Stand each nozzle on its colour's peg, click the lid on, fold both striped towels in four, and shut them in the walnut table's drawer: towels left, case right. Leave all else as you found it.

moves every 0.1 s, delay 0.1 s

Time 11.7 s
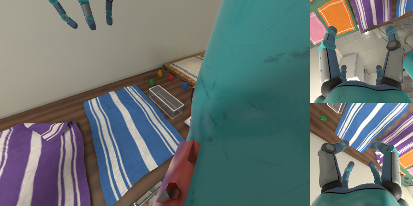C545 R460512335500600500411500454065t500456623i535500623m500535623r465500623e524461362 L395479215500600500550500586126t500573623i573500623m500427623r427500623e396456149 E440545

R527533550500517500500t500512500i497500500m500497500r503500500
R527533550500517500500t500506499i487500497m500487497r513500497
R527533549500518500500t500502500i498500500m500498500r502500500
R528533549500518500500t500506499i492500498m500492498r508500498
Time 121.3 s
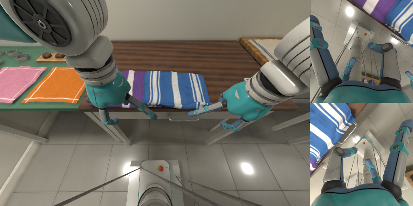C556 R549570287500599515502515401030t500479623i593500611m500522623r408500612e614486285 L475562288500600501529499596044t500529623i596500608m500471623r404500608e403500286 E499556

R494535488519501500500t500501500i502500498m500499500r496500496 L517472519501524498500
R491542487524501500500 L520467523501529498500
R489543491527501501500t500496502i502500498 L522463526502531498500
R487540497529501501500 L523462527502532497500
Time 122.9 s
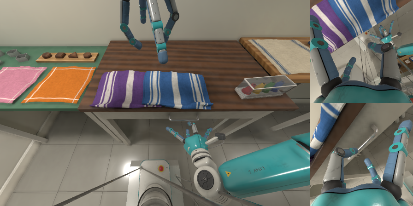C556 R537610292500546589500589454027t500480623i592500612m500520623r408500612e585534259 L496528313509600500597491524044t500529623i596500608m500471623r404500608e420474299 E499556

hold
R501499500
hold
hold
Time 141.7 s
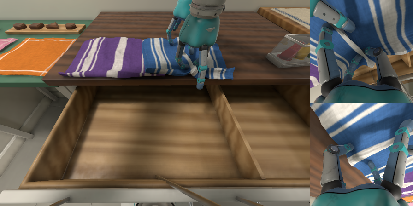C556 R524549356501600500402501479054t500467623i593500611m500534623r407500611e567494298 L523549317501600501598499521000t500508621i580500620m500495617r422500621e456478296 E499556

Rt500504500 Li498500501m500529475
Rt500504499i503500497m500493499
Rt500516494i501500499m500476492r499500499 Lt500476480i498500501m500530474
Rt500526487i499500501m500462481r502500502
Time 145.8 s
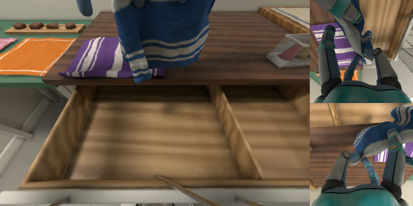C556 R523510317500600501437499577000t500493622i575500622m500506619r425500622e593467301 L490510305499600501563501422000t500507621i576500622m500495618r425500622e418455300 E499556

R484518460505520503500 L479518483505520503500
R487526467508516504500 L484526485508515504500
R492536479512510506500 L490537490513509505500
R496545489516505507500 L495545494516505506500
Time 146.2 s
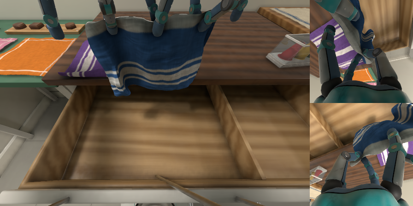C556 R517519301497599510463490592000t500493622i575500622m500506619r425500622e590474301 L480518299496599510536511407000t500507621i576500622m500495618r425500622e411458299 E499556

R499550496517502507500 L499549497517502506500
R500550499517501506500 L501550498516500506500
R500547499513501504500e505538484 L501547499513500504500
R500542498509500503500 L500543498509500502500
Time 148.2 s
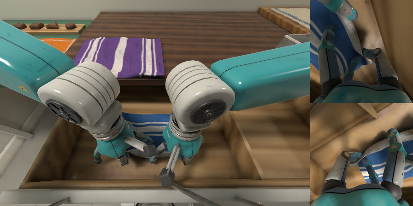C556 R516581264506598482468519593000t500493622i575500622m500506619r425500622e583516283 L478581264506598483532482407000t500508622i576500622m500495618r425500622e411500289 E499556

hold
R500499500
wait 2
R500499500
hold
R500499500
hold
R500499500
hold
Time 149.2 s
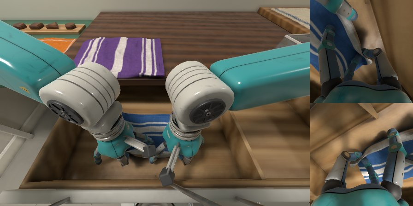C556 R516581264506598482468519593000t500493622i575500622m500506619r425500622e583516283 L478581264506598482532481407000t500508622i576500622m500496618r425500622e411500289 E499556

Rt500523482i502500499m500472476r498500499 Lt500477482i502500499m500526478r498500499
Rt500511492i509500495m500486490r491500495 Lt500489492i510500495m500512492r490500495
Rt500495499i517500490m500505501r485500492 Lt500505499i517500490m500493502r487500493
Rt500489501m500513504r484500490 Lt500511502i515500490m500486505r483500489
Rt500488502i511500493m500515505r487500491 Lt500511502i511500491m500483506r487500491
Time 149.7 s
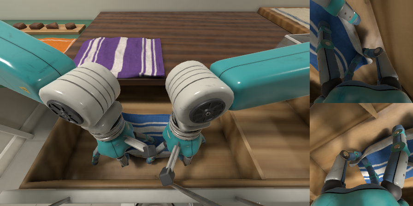C556 R516581264506598482468519593003t500490621i586500616m500507619r413500616e583516283 L478581264506598482532481407003t500510621i588500616m500494619r415500617e411500289 E499556

Rt500492502i507500494r495500496 Li506500495m500488504
Rt500498500m500504501r497500497 Lt500502500m500495501r496500497
Ri502500498r497500497 Lm500499500
Rt500501500i502500498 Lm500501500
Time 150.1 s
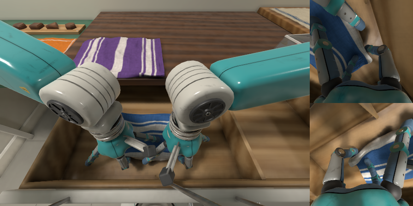C556 R516581264506598482468519593025t500481623i593500611m500519623r407500611e583516283 L478581264506598482532481407025t500519623i595500610m500480623r404500609e411500289 E499556

Ri502500498
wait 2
R500499499i502500498 L500499499
R500499498500500499500 L500499498
R500499496i502500498 L500499495
R500499493499499499500i502500498 L501499492499500499500
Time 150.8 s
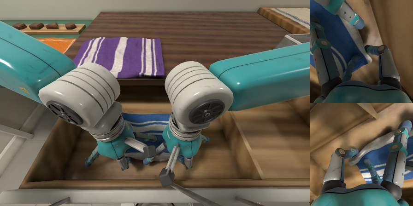C556 R516581264506598482468519593024t500481623i591500613m500519623r407500611e583516283 L478581264506598482532481407024t500519623i596500609m500481623r404500608e411500289 E499556

R499498490498499499500 L501498490498500499500
R499496488498500499500 L500496489498500499500
R500490489498500499500i504500497 L500491490498500499500
R500483493498500500500 L500483493498500500500
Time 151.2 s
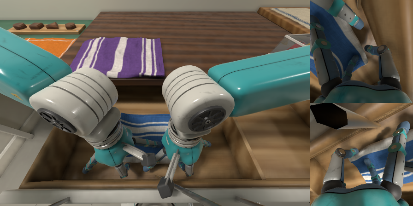C556 R516580260508598480468522592024t500481623i590500614m500519623r407500611e582517282 L479580260507598480531478408024t500519623i596500609m500481623r404500608e410502289 E499556

R500475500 L501475500
R500469508i503500497e500485513 L500469508499500500500
R500465516501500500500i503500497 L500466516501500500500
R500463523503500500500i503500497 L500464523503500501500
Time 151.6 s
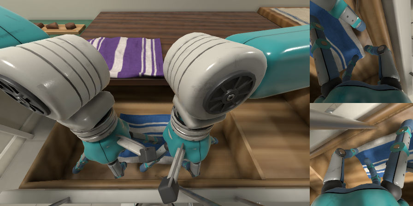C556 R516569261508597479468523592024t500481623i593500611m500519623r407500611e582514285 L479569261507597478532477408024t500519623i596500609m500481623r404500608e409496291 E499556

R501462528506500502500t500491500m500509500 L501462528506500502500t500508501m500492500
R501462531509500503500t500486500m500514500 L501461532509500503500t500514501m500486500
R499462532511499503500 L499462536511499504500t500512500
R497464530511497503500 L497465539511497504500
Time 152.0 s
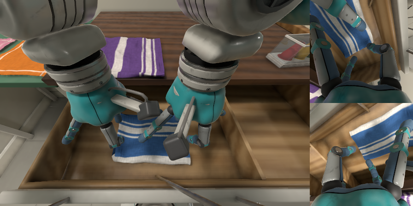C556 R516553274504599489467512594042t500471623i593500611m500527623r407500611e584504292 L479553274504599488532488406042t500528624i596500609m500473623r404500608e409483296 E499556

R494467526508494503500 L494468541509495503500
R491472520505492502500 L490472544506492502500
R487476516503489501500 L487476547503489502500
R484478514501487501500 L486479548501487501500
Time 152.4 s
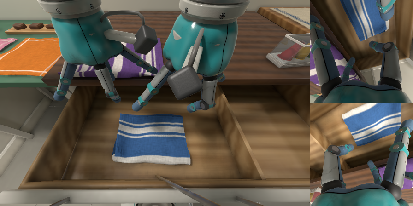C556 R512540285501600500458501591051t500467623i593500611m500532623r406500611e583493297 L475540293500600500541500409051t500532623i596500609m500468623r404500608e406470297 E499556

R481480514500486500500 L488481549500486500500
R477483514500484500500 L490484550500484500500
R472487516500481500500 L492486552500481500500
R468489518500480500500 L495489552501480501500
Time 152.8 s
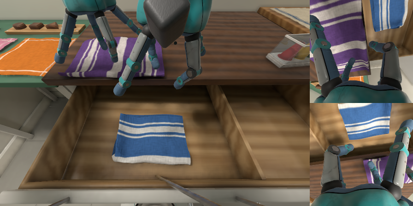C556 R503533291501600500438501579051t500467623i593500611m500533623r406500611e575486301 L470532314500600499561499421052t500532623i596500609m500467623r404500608e402464296 E499556

R465491520500479500500 L498491553501479501500
R463492522500478501500 L499493553501478500500
R461494524500477501500 L500494552501477500500
R458496526500477501500 L502496551501477500500
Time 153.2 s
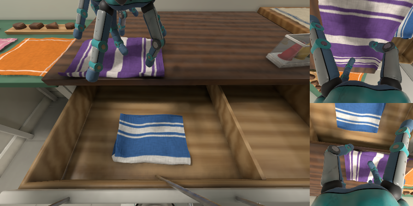C556 R488529301501600500417501556051t500467623i593500611m500533623r406500611e561481302 L469529337500600500583500444052t500532623i596500609m500467623r404500608e407464298 E499556

R461497525501478500500 L503497546501479500500
R467498522501482500500 L502498538500482501500
R476499516501487500500 L501498528501487501500
R486499509500492501500 L501498516501492500500
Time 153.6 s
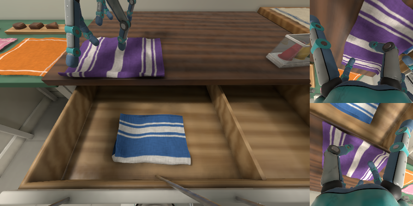C556 R472529311501600500404501529051t500467623i593500611m500533623r406500611e544476299 L470528356500600499596500471052t500532623i596500609m500467623r404500608e422466301 E499556

R493498504500496501500 L500498507501496500500
hold
hold
hold
hold
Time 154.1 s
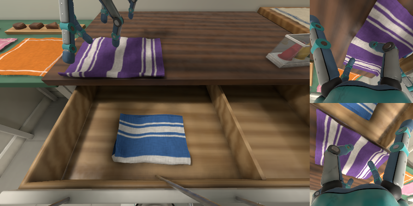C556 R469528313500600500403501524051t500467623i593500611m500533623r406500611e539475298 L470528359500600500597500476052t500532623i596500609m500467623r404500608e427466301 E499556

R500502499 L499502499t500504500m500496500
R501506498500499500500 L498506499500499500500t500508500m500492500
R501515498501497500500 L496515498500496500500
R502524498501495500500 L494524497500495500500
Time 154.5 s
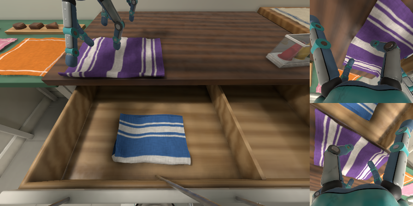C556 R469531313500600500403500523051t500467623i593500611m500533623r406500611e539476298 L469530359500600500597500477061t500538623i596500609m500463624r404500608e426467301 E499556

R502530497500495500500 L493529497500495500500t500502500
R502530497500496501500 L493529498501496500500
R501525498 L496525498501497500500
R500520499500499500500 L498520498
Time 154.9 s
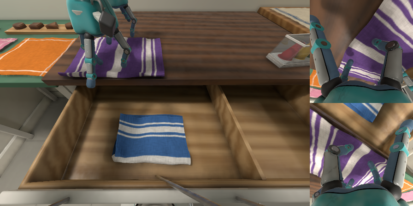C556 R470544312500600500401500516051t500467623i593500611m500533623r406500611e540483296 L466543358500600500599500484067t500540623i596500609m500460623r404500608e425473300 E499556

R500514499 L499513499500500500500
R500509499 L500508499
R500504499 L501505499
R500502500 L500506499
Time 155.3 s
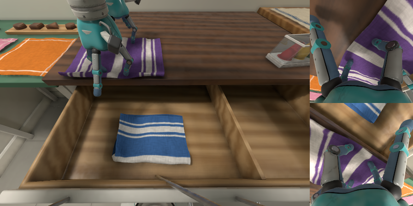C556 R470549313500600500401500516051t500468623i593500611m500532623r406500611e539486295 L466548359500600501599500484067t500540623i596500609m500459623r404500608e426477300 E499556

R500502500
Rm500501501
hold
Lt500502501
Rt500503501m500497501 Lt500497501m500504501
Rt500504500m500496500 Lt500496500m500505500
Rt500505500m500496500 Lt500495500
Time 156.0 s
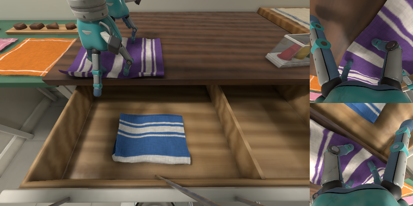C556 R470549313500600500401500516049t500468623i593500611m500531623r406500611e539486295 L466548359500600501599500484067t500539623i596500609m500459623r404500608e427477300 E499556

Rt500506500m500495500 Lt500495500
Lm500505500
Rt500505500m500496500 Lt500495500
Rt500505500m500495500 Lt500495500m500499501
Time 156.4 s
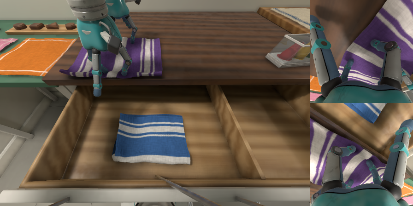C556 R470549313500600500401500516040t500474623i593500611m500527623r406500611e539486295 L467548359500600501599500484062t500537623i596500609m500462622r404500608e427477300 E499556

Rt500505500
Rt500505500m500496500 Lt500495500
Rt500505500m500496500 Lt500495500
Rt500504500m500496500
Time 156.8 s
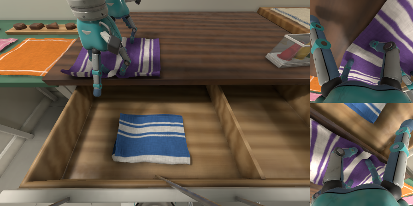C556 R470549313500600500401500516030t500479623i594500611m500523623r406500611e539486295 L467548359501600501599500484058t500534623i596500609m500462623r404500608e427477300 E499556

Rt500504500m500496500 Lt500495500
Rt500504500m500496500
Rt500504500m500496500 Lt500496500
Rt500504500m500496500 Lt500496500
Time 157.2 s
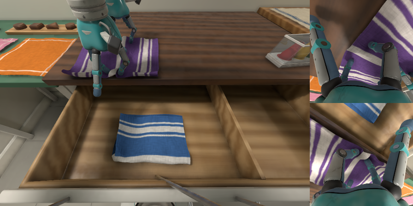C556 R470549313500600500401500516021t500484623i594500611m500520623r406500611e539486295 L467548359500600501599500484055t500530623i596500609m500462623r404500608e427477300 E499556

Rt500504500m500496500 Lt500496500
Rt500504501m500496501 Lt500496500
Rt500504500m500496500 Lt500496500
Rt500505500m500495500 Lt500496501
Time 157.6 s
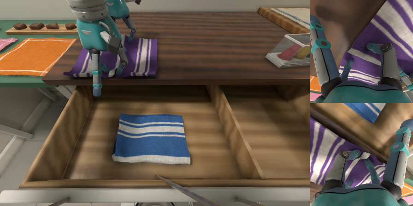C556 R470549313500600500401500516015t500489623i594500611m500517623r406500611e539486295 L467548359500600501599500484051t500526623i596500609m500462623r404500608e427477300 E499556

Rt500505500m500499500 Lt500496501
Rt500505497i502500498m500492496r498500498 Lt500496501
Rt500517489i500500499m500475485r501500500 Lt500490496i499500501m500518496r501500501
Rt500525480i498500502m500464471r503500502 Lt500480489i497500503m500535487r504500503
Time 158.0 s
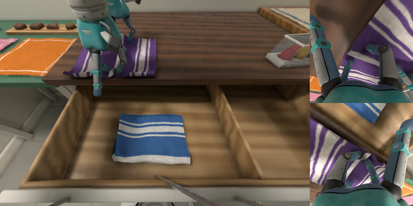C556 R470549313500600500401500516007t500493622i594500611m500513622r406500611e539486295 L467548359500600501599500484046t500521623i596500609m500461623r404500608e427477300 E499556

Rt500524480i496500503m500466470r504500503 Lt500473482i494500505m500544476r506500505
Ri495500503r504500503 Lt500479486i493500505m500533481
Ri495500503m500468471r503500502 Lt500487493i494500504m500519490r505500504
Ri494500504 Lt500487493i495500504r505500504
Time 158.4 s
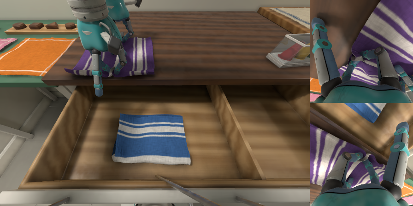C556 R470549313500600500401500516000t500496621i588500615m500509620r414500617e539486295 L466549358500600500599500484001t500504614i589500614m500489614r409500613e427478300 E499556

Ri494500503 Lt500484491i494500504m500521488r506500504
Ri494500503r499500499 Lt500481488m500524484r506500504
Ri494500503 Lt500479486m500526482
Ri495500503 Lt500478485i496500502m500527481r504500502
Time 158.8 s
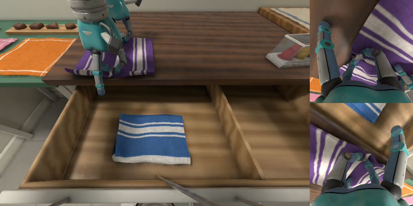C556 R470550313500600500401500516000t500496621i581500619m500509620r418500619e539486295 L467549358500600500599500484001t500503618i583500618m500489617r415500618e427478300 E499556

Ri495500502 Lt500478484i496500502m500528479
R500498499 L499500500t500478483i496500502m500529478r503500502
R500494499i498500501e501494502 L499497499t500478482i496500502m500531476r504500502
R500485500 L499488499i496500502
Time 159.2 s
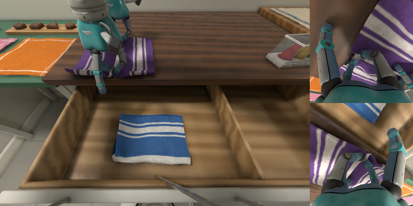C556 R470549312500600500401500516000t500496621i575500622m500509620r419500620e539486295 L466548358500600500599500484000t500501620i579500620m500487619r418500619e427477300 E499556

R500475500m500468472 L499476499t500478481r502500501
R500469500 L500468498m500532474r502500501
R500468500 L501468498
R500475500 L500475499
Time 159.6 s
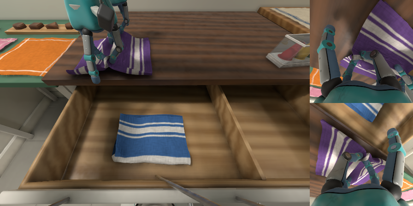C556 R470539313500600500401500516000t500496621i575500622m500509620r419500620e540481297 L466539358500600500599500484000t500501620i576500622m500487620r422500621e424472301 E499556

R500484500 L500484499
R500492499 L500492499
L500496499r501500500
hold
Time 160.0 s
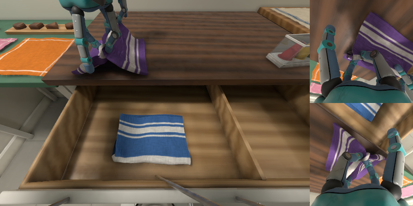C556 R470533313500600500401500516000t500496621i575500622m500509620r419500620e540477298 L466533358500600500599500484000t500501620i576500622m500487620r423500621e422468301 E499556

Lr501500500
Lr501500500
hold
hold
R500498498
hold
hold
R500499499
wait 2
R501497499 L500497498500499500500
R502494498500498500500 L500494498500498500500
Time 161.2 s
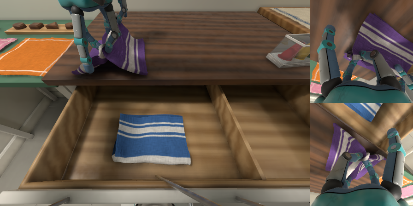C556 R470533313500600500401500516000t500496621i575500622m500509620r419500620e540477298 L466533358500600500599500484000t500501620i576500622m500487620r425500622e422468301 E499556

R505486497500495500500 L499485496500496500500
R510476496500493500500 L498476493500493500500
R516468494501488500500 L497467488500488500500
R521463492500483500500 L497462484500483500500
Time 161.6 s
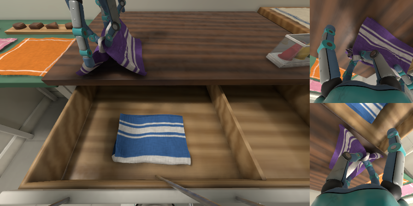C556 R472528312500600500400500510000t500496621i575500622m500509620r419500620e543475299 L466528356500600500600500490000t500501620i576500622m500487620r425500622e420465301 E499556

R527464491500479500500e527482509 L496463479500478500500
R531469490500475500500e532484508 L496469474500474500500
R535478491500471500500e534490506 L497478468499471500500
R537485492500468500500e536495504 L498485463499468500500
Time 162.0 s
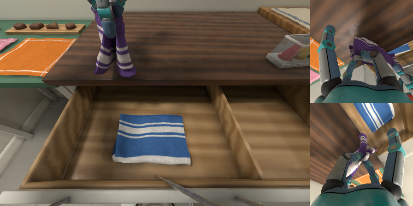C556 R483514308500600501402500479000t500496620i575500622m500508620r419500620e555468303 L464514348500600500598500521000t500501620i576500622m500487620r425500622e411456299 E499556

R536491493500467500500e536496503 L500490459500466500500t500478480
R535494494500466499500e534499501 L502494456500466500500e482490492
R534497494500467499500e532501499 L505497454499467500500
R532499493500469500500 L508498453500468500500
